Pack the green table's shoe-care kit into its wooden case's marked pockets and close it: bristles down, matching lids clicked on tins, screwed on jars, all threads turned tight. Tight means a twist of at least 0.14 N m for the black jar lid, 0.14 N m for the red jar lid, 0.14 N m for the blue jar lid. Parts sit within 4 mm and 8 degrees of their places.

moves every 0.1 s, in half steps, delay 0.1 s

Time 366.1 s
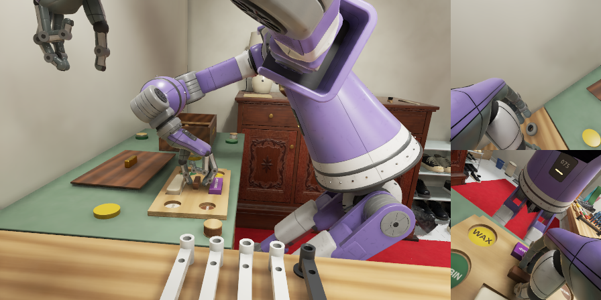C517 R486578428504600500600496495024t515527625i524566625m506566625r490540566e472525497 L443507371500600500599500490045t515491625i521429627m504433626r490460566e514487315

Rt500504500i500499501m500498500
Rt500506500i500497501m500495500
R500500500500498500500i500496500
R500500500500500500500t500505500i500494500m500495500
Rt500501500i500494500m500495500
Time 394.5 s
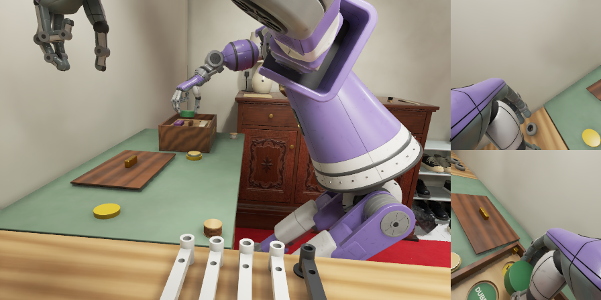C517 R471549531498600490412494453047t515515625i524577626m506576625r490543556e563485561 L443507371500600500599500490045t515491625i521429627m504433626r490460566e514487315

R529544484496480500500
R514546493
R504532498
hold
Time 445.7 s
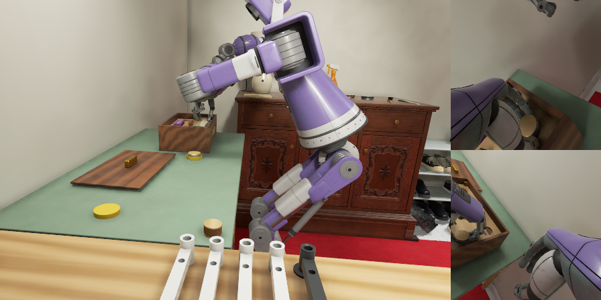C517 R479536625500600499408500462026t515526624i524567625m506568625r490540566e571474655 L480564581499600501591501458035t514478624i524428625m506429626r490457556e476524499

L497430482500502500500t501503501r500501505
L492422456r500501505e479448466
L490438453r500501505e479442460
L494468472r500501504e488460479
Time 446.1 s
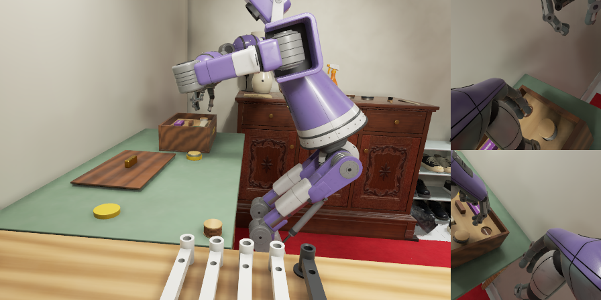C517 R479536625500600499408500462026t515526624i524567625m506568625r490540566e571474655 L478548574499600501590502457044t515483625i524424625m506424626r490459564e472513494

hold
L500500500
hold
L494500474t500505500i500495500m500495500
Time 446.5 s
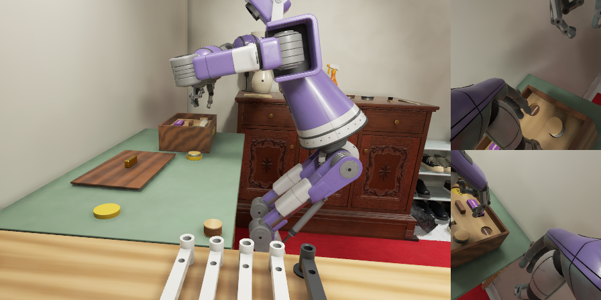C517 R479536625500600499408500462026t515526624i524567625m506568625r490540566e571474655 L478547573499600501590501457044t515483625i524424625m506424626r490460566e471511493

L486500433500502500500t500510500i500490500m500490500
L480502401500504500500
L479506391e512498377
L479512389498502500500e521494372
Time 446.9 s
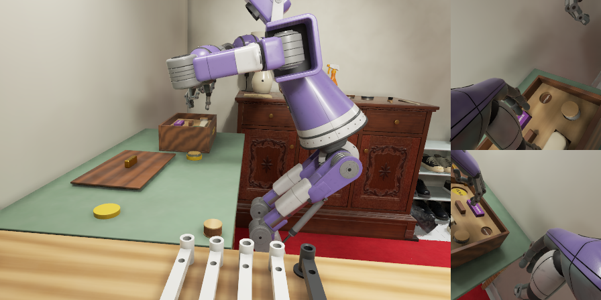C517 R479536625500600499408500462026t515526624i524567625m506568625r490540566e571474655 L474548555499600502590502455063t515492625i524414625m506414626r490460566e472512473

L479512391498502500500
L479512387498502498500
L479510387500502498500
L479512389500504500500e578482373
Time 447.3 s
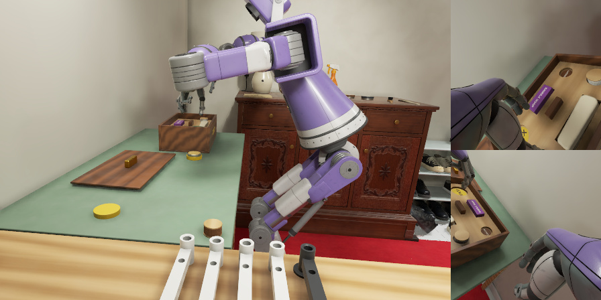C517 R479536625500600499408500462026t515526624i524567625m506568625r490540566e571474655 L470550535499600501589501454064t515493625i524414625m506414626r490460566e478511453

L479512389
L479510391500502498500
L479510389500502498500
L479510389500502500500
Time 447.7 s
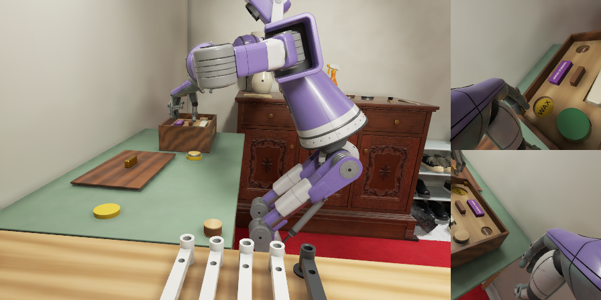C517 R479536625500600499408500462026t515526624i524567625m506568625r490540566e571474655 L466552512500600501588501452064t515493625i524414625m506414626r490460566e496507427

L479512387500502500500
L479512389500502500500
L477512388500502500500
L477510390500502500500
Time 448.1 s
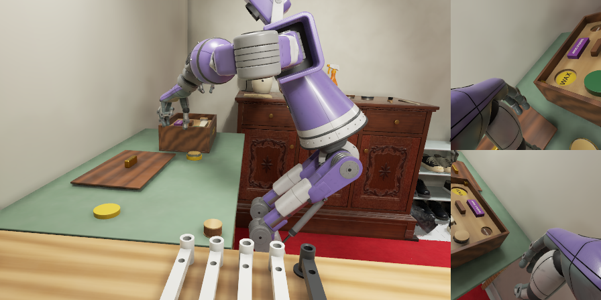C517 R479536625500600499408500462026t515526624i524567625m506568625r490540566e571474655 L461555486499600501587501450064t515493625i524414625m506414626r490460566e523499411

L479510387498502500500
L479510387498502500500
L479512391500504500500
L479512389
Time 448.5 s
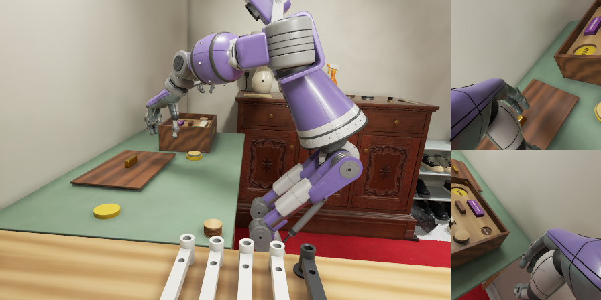C517 R479536625500600499408500462026t515526624i524567625m506568625r490540566e571474655 L456557466500600501586501449064t515493625i524414625m506414626r490460566e534495408

L479510391
L479510387498502500500
L479512391498504500500
L479512389
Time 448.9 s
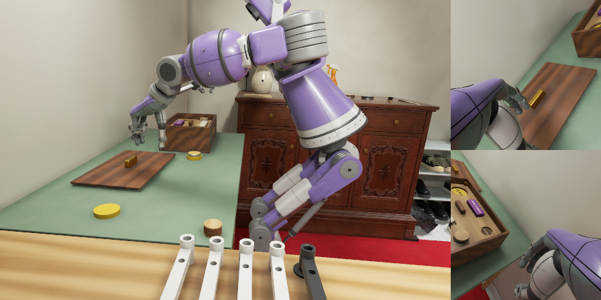C517 R479536625500600499408500462026t515526624i524567625m506568625r490540566e571474655 L452559443499600501585501448064t515493625i524414625m506414626r490460566e540492407

L479512389500504500500
L479512389
L479512391498504500500
L479510389
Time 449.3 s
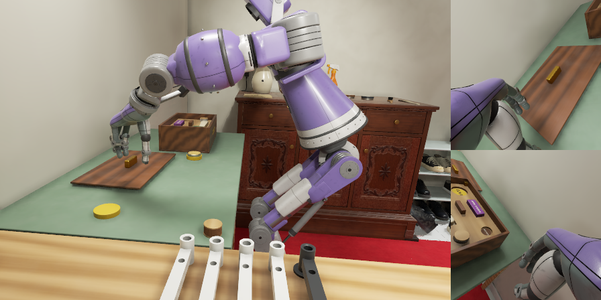C517 R479536625500600499408500462026t515526624i524567625m506568625r490540566e571474655 L447561420500600501584501446064t515493625i524414625m506414626r490460566e537494407

L479510389498502500500
L480510401498502500500
L483508421e447516512
L490506447
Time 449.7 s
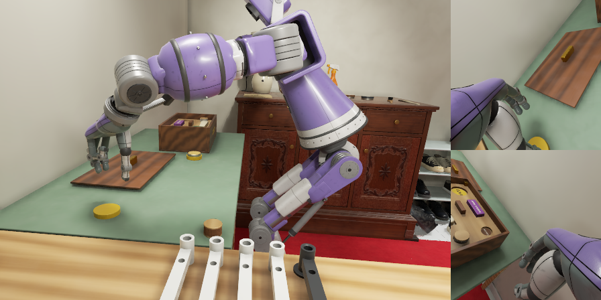C517 R479536625500600499408500462026t515526624i524567625m506568625r490540566e571474655 L443564399500600501583501444064t515493625i524414625m506414626r490460566e528499409

L496500474498500500500
hold
L500500498
hold
